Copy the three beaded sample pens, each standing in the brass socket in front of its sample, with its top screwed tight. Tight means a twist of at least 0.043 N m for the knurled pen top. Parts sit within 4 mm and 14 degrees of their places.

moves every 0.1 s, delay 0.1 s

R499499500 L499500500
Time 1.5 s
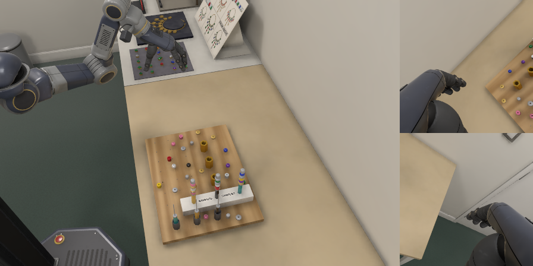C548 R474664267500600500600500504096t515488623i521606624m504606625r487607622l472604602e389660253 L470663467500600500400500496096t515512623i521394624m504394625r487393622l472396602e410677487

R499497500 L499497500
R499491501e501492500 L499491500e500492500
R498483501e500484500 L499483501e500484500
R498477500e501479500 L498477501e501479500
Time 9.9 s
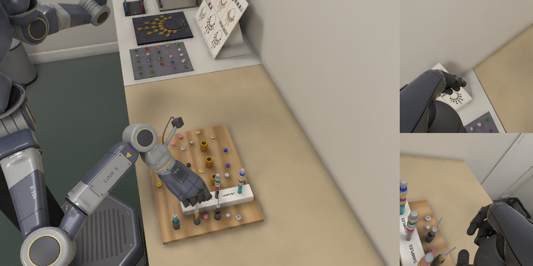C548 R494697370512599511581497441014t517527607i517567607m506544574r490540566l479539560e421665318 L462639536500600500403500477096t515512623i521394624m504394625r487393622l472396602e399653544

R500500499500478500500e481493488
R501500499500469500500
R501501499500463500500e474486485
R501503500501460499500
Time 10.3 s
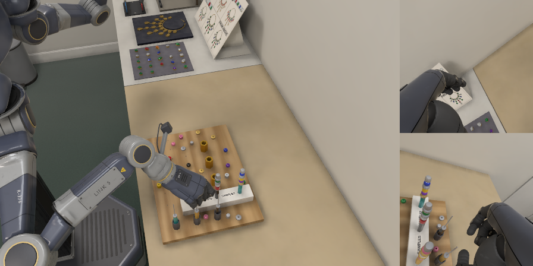C548 R494697370506599514597498476014t517527607i517567607m506544574r490540566l479539560e413663314 L462639536500600500403500477096t515512623i521394624m504394625r487393622l472396602e399653544

R502504500501466499500
R502504500501476499500
R500507500501487499500e498497498
R499510500500495499500
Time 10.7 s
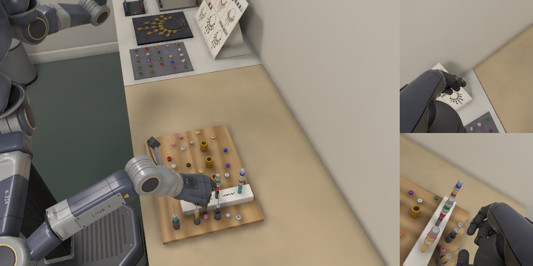C548 R495699370500599516598497520014t517527607i517567607m506544574r490540566l479539560e407658310 L462639536500600500403500477096t515512623i521394624m504394625r487393622l472396602e399653544

R498506500
hold
R499500500
hold
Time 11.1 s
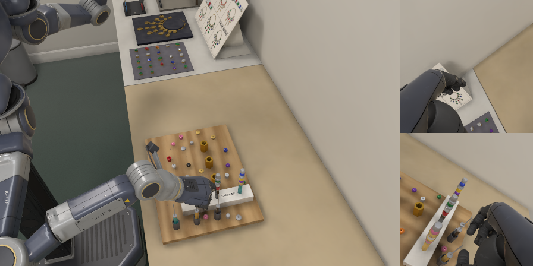C548 R495702370500599516597496523014t517527607i517567607m506544574r490540566l479539560e406658309 L462639536500600500403500477096t515512623i521394624m504394625r487393622l472396602e399653544

hold
hold
R499506500500500501500
R500514500
R500524500
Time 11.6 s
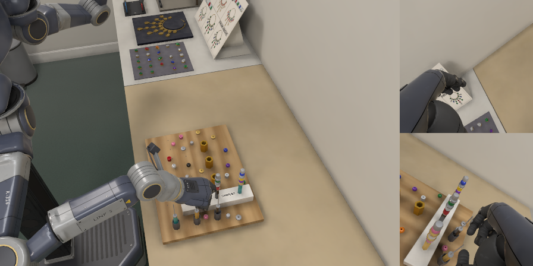C548 R495704370499599516597497523014t517527607i517567607m506544574r490540566l479539560e406659310 L462639536500600500403500477096t515512623i521394624m504394625r487393622l472396602e399653544

R499531500
R499534499e496514506
R499531500
R499523500
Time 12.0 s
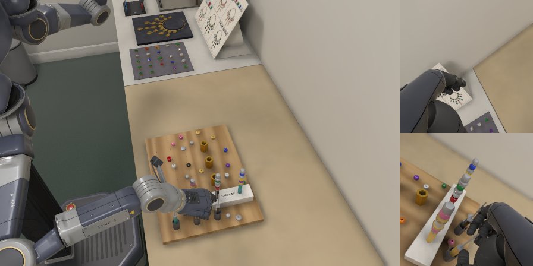C548 R495718370499599516597498523014t517527607i517567607m506544574r490540566l479539560e405665312 L462639536500600500403500477096t515512623i521394624m504394625r487393622l472396602e399653544

R499515500
hold
R499501500
hold
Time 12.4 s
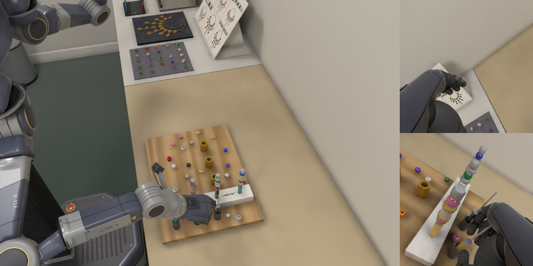C548 R495724371499599516597497523014t517527607i517567607m506544574r490540566l479539560e404668314 L462639536500600500403500477096t515512623i521394624m504394625r487393622l472396602e399653544

hold
Rt500504499i500496500
Rt500505499
Ri500495501
Ri500495500
Ri501495500
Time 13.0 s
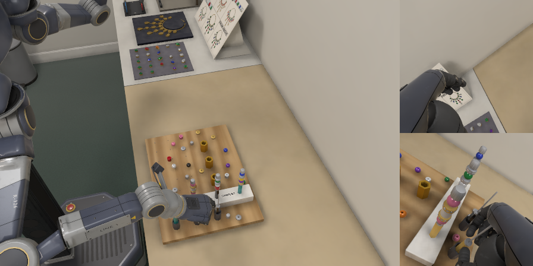C548 R495724371499599516597497523008t517531606i518564608m506544574r490540566l479539560e404669314 L462639536500600500403500477096t515512623i521394624m504394625r487393622l472396602e399653544

Rt501501501i501494500
Rt501502501i501495500
Rt500503500i500495500
Rt500500499i500499499
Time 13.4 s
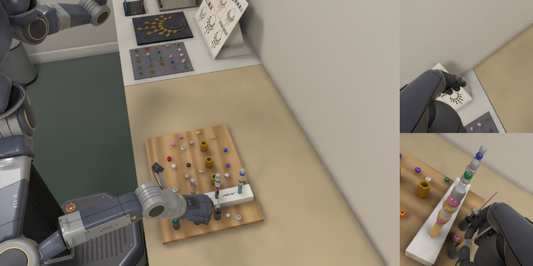C548 R495723371499599516597497523003t518533607i519557608m506544574r490540566l479539560e404669314 L462639536500600500403500477096t515512623i521394624m504394625r487393622l472396602e399653544

Rt500501498i500497498m500500499r500500499l500500499
R499499500t500504498i501495497m500500497r500500497l500500497
R499495500t501506497i501494497
R499488499m500500497r500500497l501500497
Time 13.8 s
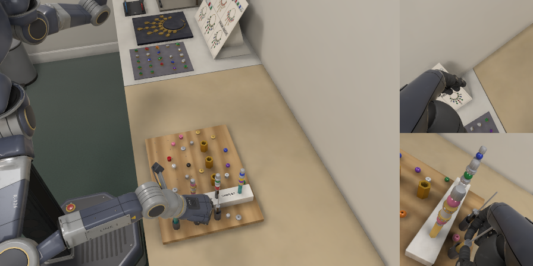C548 R495723371499599516597497523002t518533606i518557608m506544573r490540565l479539559e404669314 L462639536500600500403500477096t515512623i521394624m504394625r487393622l472396602e399653544

R499477499t500506498i501493497m500500497r500500497l501501497
R499466500m500500497
R499453500m500500497r500500497l500500498e508475490
R499442500m500500497r500500497l500500498e510468488
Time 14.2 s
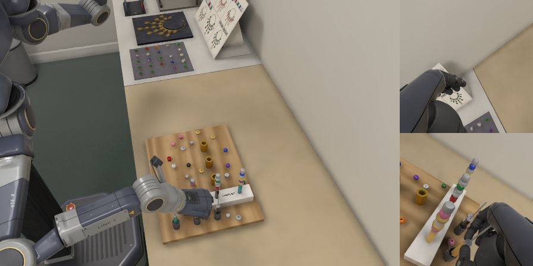C548 R495714370499599516597497522001t518534606i518557609m506544569r490540561l479540555e404665312 L462639536500600500403500477096t515512623i521394624m504394625r487393622l472396602e399653544

R500437503e515467491
R500440507m500500497r500501497l500501498e517469494
R501454517e522473499
R502471527m500500497l500501498
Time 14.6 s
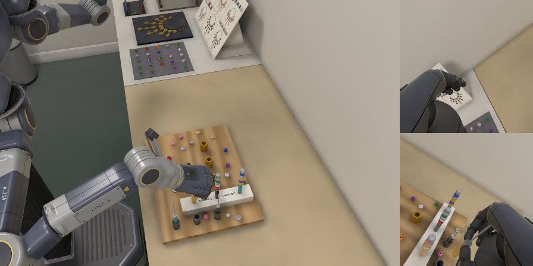C548 R496685373499599516597497522001t517534606i518556609m506544566r490540558l478540553e412648308 L462639536500600500403500477096t515512623i521394624m504394625r487393622l472396602e399653544

R503492540
R504509550m500501498r500501499l500501499
R505521555e541507522
R505528557e541511527
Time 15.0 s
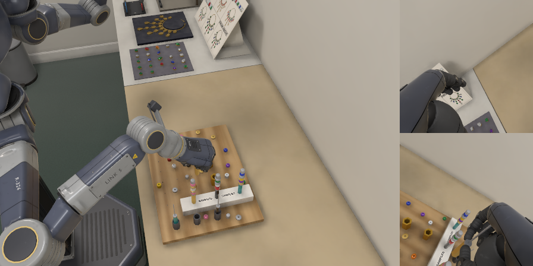C548 R497682389499599516597497523001t517534606i518556609m506544563r490541557l478541551e424647313 L462639536500600500403500477096t515512623i521394624m504394625r487393622l472396602e399653544

R504530557t501506497i501493496r499502499e540516534
R503530557e537518538
R504530557e535516542
R504529556
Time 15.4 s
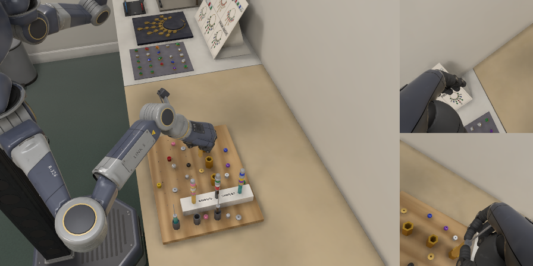C548 R499696414499599516597498523001t517534606i518556609m506545563r490543556l478542551e442653328 L462639536500600500403500477096t515512623i521394624m504394625r487393622l472396602e399653544

R504527551
R503524544
R502517531e512507529
R501509518
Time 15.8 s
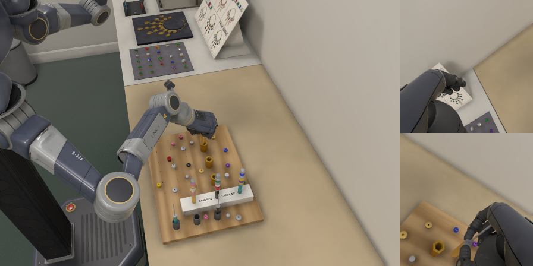C548 R500708438498599516597498523002t517534606i518556609m506545563r490543556l478542551e452660347 L462639536500600500403500477096t515512623i521394624m504394625r487393622l472396602e399653544

R501503507
hold
hold
hold
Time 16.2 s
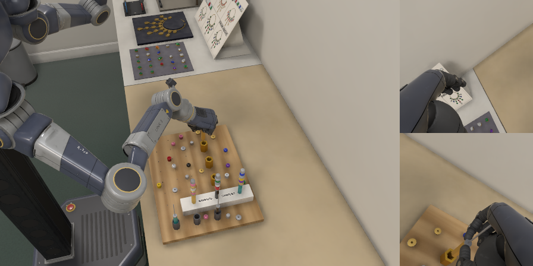C548 R501711443499599516597497523002t517534606i518556609m506545563r490543556l478542551e454660352 L462639536500600500403500477096t515512623i521394624m504394625r487393622l472396602e399653544

hold
hold
R500505499
R501511500
R500513500
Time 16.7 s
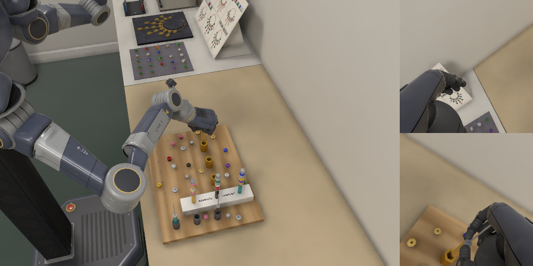C548 R501712443499599516597497523002t517534606i518556609m506545563r490543556l478542551e454662352 L462639536500600500403500477096t515512623i521394624m504394625r487393622l472396602e399653544

R499514499
R498516498
R498517498
R498514498e498505500
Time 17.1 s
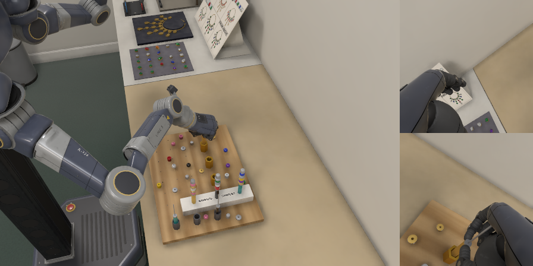C548 R501718443499599516597497523002t518534607i518556609m506545563r490543556l478542551e452665352 L462639536500600500403500477096t515512623i521394624m504394625r487393622l472396602e399653544

R498510499e499502500
R498505499
hold
hold
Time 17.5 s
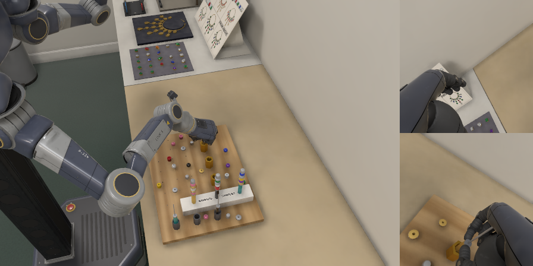C548 R501723443499599516597497523002t518534606i518557609m506545563r490543556l478542551e451666353 L462639536500600500403500477096t515512623i521394624m504394625r487393622l472396602e399653544

hold
Rt500503499i501496498
Rt500499500i500499500
Rt500498500i500501500
Rt500497500i500503500
Rt500496500i499504499
Rt500494500i499509499m500499503r500499502l500499501
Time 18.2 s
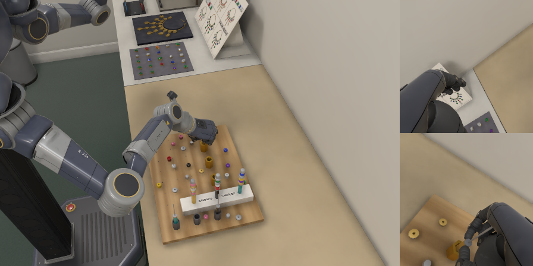C548 R501723443499599516597497523005t518532607i518558609m506545563r490543556l478542551e451666353 L462639536500600500403500477096t515512623i521394624m504394625r487393622l472396602e399653544

Rt500497500m500499506r501497503l500500503
Ri500505500r500498506l501498504
Ri500501500m500500506r500499504l501498506
Rm500500506r500500503
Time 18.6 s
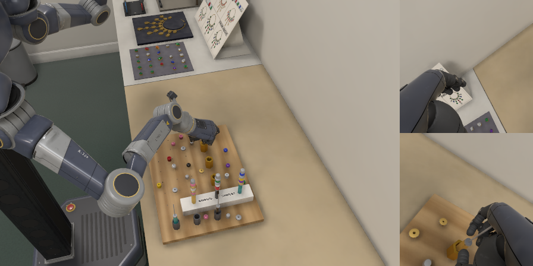C548 R501723443499599516597497523013t518527607i517567608m506544568r490540559l478541554e451666353 L462639536500600500403500477096t515512623i521394624m504394625r487393622l472396602e399653544

R499496499r500500502l500499504
R499491499m500500503r500500502
R500480499r500500502
R499468500r500500502l501500501e507485497
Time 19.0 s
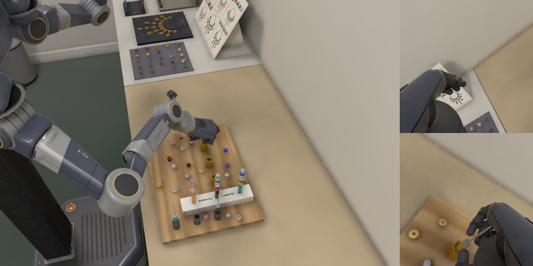C548 R501721442499599516597497522012t518528607i517567608m506543574r490540563l478539559e452665352 L462639536500600500403500477096t515512623i521394624m504394625r487393622l472396602e399653544

R498459499r500500502e509480497
R498454499r500500502e509478498
R494463501e508481500
R486480503498499499500
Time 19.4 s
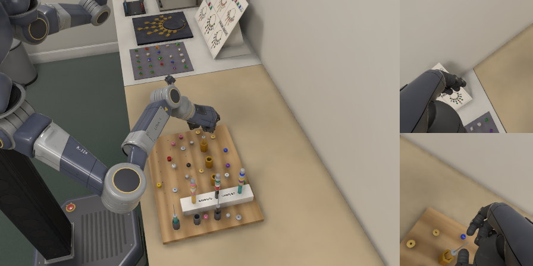C548 R501705442499599516597497522012t518528607i517567608m506543574r490540565l479539560e455658351 L462639536500600500403500477096t515512623i521394624m504394625r487393622l472396602e399653544

R477500505497499499500
R468519506496500499500
R461533508495500499500
R456541509495500499500e497520517
